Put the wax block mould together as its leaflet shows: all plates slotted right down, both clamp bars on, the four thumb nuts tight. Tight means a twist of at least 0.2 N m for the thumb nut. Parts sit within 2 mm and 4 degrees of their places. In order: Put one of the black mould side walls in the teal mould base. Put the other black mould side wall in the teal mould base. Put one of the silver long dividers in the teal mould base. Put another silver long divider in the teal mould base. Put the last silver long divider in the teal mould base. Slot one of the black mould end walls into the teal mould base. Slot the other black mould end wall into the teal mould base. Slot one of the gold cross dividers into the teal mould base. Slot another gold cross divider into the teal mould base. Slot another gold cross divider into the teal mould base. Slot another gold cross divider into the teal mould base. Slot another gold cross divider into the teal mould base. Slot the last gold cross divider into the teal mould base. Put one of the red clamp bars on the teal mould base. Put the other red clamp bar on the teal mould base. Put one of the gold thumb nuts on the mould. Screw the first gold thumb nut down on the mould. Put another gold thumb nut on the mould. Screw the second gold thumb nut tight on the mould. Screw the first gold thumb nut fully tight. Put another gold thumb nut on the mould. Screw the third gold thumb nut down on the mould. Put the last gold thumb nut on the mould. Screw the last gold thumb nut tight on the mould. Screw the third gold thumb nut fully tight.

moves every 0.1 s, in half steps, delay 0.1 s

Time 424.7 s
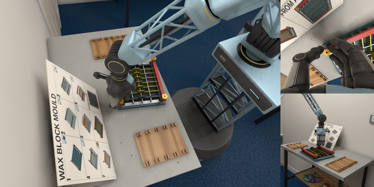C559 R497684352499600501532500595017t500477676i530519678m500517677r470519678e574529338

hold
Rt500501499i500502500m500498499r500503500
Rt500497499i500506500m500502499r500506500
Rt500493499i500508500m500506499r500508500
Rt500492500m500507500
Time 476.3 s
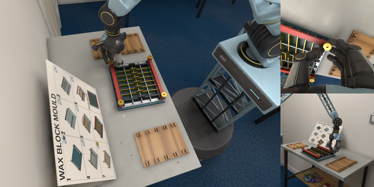C559 R488685408500600501444499583013t500480675i530512677m500516678r470511676e557527381

Rt500513495
Rt500514495
Ri500497499
Rt500513495
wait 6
Rt500506498i500499500m500496499
Rt500499500i500499500m500499500
Ri500501500m500501500r500501500
hold
Rt500500499i500502500m500502500r500502500
Ri500502500r500502500
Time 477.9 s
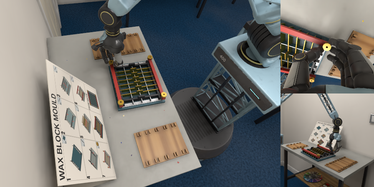C559 R488685408500600501444499583017t500477676i530513677m500517678r470510676e557527381

Rt500497499i500506500m500505500r500506500
Rt500492500i500511501m500508500r500513502
Rt500488500i500514501m500511500r500516502
Ri500511501r500513502
Rt500496500r500508501
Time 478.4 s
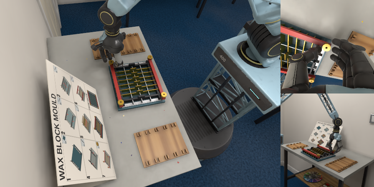C559 R487685408500600501445499583036t500468676i530526678m500527678r470524677e557527381

Rt500501500i500503500
R501498502r500502500
R501484502i500501500
R504466499
R514446497
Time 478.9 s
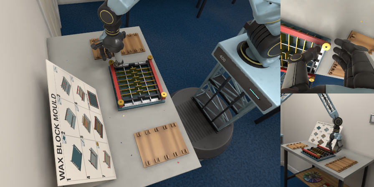C559 R487683408500600501445499583040t500467676i530530678m500530678r470530678e558526381

R528434497
R551432495
R572436494
R582440491499500498500
R582442491
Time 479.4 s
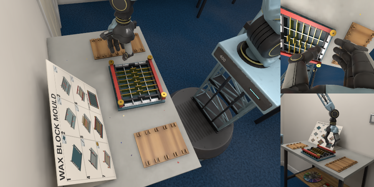C559 R500666407499600501445499583040t500467676i530530678m500530678r470530678e573514380

R574450494
R563458493
R545470495
R528480497
R515490499
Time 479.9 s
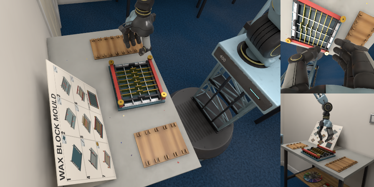C559 R516655405499600500445499583040t500467676i530530678m500530678r470530678e593502382

hold
hold
hold
hold
hold
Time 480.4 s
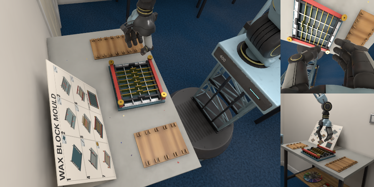C559 R517654405500600501445499583040t500467676i530530678m500530678r470530678e595501382

hold
hold
hold
hold
hold
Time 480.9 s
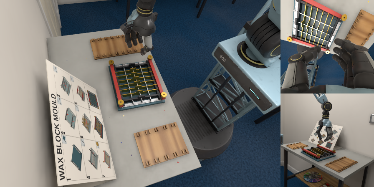C559 R517654405500600501445499583040t500467676i530530678m500530678r470530678e594501382

done
